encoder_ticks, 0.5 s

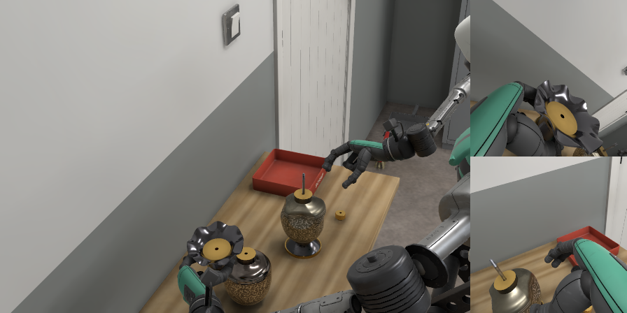R joints 46 68 -85 140 -16 -68 150, 412 -124 195, 51 56 -65, 78 -62 7, 66, tips 15 6 125, 23 87 125, 7 87 125, -10 41 66, -21 39 60. L joints 78 68 -108 66 18 62 141, 520 329 250, -8 -98 -17, -100 8 0, 39, tips 15 -19 124, 23 -71 126, 7 -74 125, -10 -43 56, -22 -42 51. Torso joints 304. Base. Camera 37 1178 1094, 38 -76 -53, -90 -42 -5
2572,2818,1081,3637,1871,1278,3754,66,15,6,125,23,87,125,7,87,125,-10,41,66,-21,39,60,2930,2827,822,2798,2253,2753,3655,39,15,-19,124,23,-71,126,7,-74,125,-10,-43,56,-22,-42,51,304,0,0,2048

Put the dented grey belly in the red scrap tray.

2581,2646,1103,3555,1903,1133,3809,66,16,6,125,23,88,125,7,87,125,-10,41,66,-22,39,59,2933,2831,823,2805,2251,2750,3655,24,18,-48,116,22,-59,123,7,-59,121,-11,-43,56,-21,-41,51,304,0,0,2048
